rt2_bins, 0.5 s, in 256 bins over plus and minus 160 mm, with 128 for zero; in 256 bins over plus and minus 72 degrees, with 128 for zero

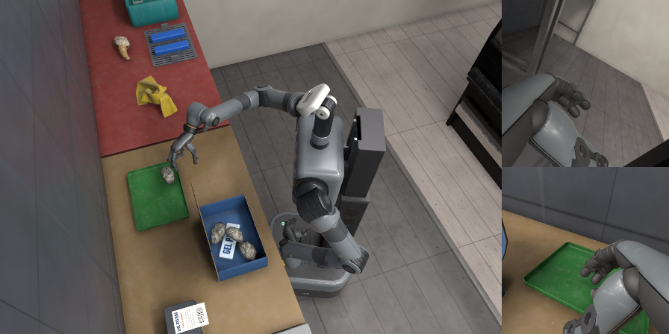R 574 -10 947, -20 47 -86, 85 52 9, 64, tips 17 7 124, 27 87 125, 6 87 125, -13 40 66. L 67 27 534, -60 -66 -46, -77 63 10, 65, tips 17 -6 124, 27 -87 125, 6 -87 124, -13 -40 67. Base. Camera 178 909 2343, 7 -55 -83, -99 -10 -2

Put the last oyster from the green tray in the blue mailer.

0 205 108 102 128 128 118 84 128 128 128 128 128 128 128 128 128 128 128 128 128 128 128 128 128 128 80 128 128 128 128 128 128 128 128 128 128 128 128 128 128 128
